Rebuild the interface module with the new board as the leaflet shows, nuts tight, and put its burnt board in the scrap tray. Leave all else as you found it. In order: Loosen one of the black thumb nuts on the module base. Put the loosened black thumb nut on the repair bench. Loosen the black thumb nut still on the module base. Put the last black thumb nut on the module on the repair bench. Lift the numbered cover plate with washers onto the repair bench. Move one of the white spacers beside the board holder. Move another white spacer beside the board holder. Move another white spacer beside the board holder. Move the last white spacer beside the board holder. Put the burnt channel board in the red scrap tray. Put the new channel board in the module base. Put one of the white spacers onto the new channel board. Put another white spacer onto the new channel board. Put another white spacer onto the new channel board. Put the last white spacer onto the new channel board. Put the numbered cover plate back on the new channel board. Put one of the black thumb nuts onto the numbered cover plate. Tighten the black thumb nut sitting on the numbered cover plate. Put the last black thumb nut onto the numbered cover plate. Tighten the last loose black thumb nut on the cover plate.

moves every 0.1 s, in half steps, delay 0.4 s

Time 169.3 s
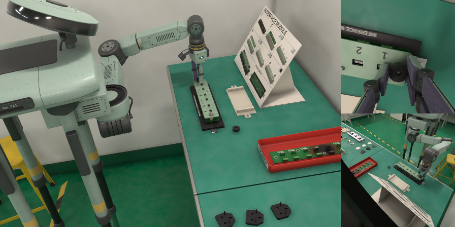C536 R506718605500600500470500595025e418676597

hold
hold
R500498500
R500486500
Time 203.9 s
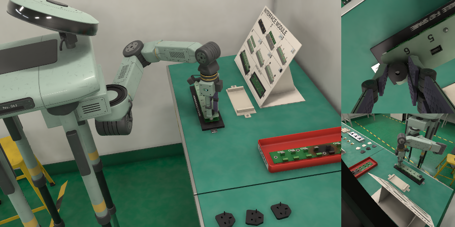C536 R514718544500600500539500592033e444679596

R500404500
R500388500e504438483
R500408500
R500438500
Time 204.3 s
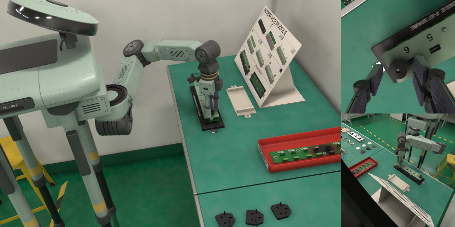C536 R514715544500600500539500592049e444677596

R500470500
hold
hold
hold
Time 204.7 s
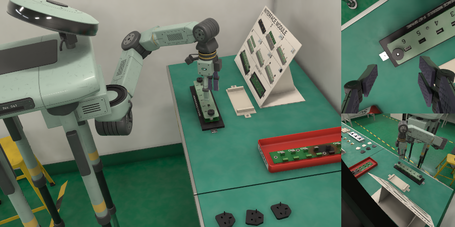C536 R514695544500600500539500592061e445666593

hold
hold
hold
hold
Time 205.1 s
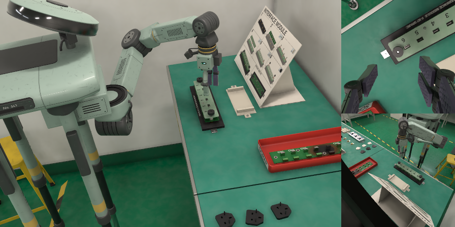C536 R514691544500600500539500592061e446664592

hold
hold
hold
hold
